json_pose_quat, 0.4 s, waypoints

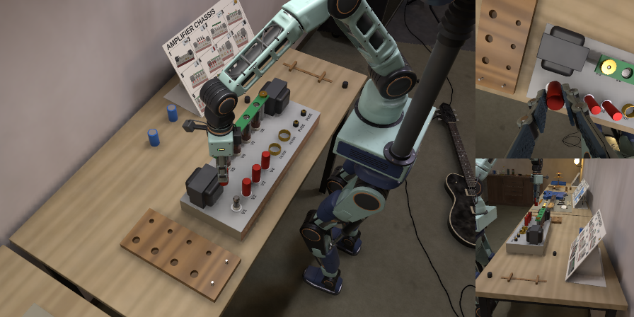R 316 449 1051, 0 0 -100, 56 -83 0, 26. Base. Camera -101 1049 2040, 32 -52 -79, -85 -52 0
{"arm": {"position": [0.316, 0.449, 1.051], "rotation": [0.001, 0.957, 0.291, 0.000], "gripper": 0.026}, "base": [0.000, 0.000, 0.000]}

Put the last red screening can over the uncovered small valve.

{"arm": {"position": [0.277, 0.447, 1.020], "rotation": [0.004, 0.952, 0.306, -0.003], "gripper": 0.019}}
